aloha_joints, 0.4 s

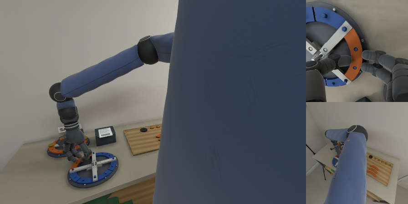R joints 93 -10 -119 68 -68 17 133, 770 228 23, -8 -5 -100, 81 58 -10, 19, tips 0 -22 159, 15 19 160, -15 19 160. Torso joints 825. Base. Camera 64 229 491, 82 -51 -26, -53 -85 -1
[1.615, -0.168, -2.071, 1.179, -1.182, 0.289, 2.318, 0.13, 0.000, -0.022, 0.159, 0.015, 0.019, 0.160, -0.015, 0.019, 0.160, 0.825, 0.000, 0.000, 0.000]

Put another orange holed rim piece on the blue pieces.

[1.630, -0.161, -2.059, 1.193, -1.193, 0.293, 2.318, 0.19, 0.000, -0.027, 0.159, 0.015, 0.024, 0.160, -0.015, 0.024, 0.160, 0.825, 0.000, 0.000, 0.000]
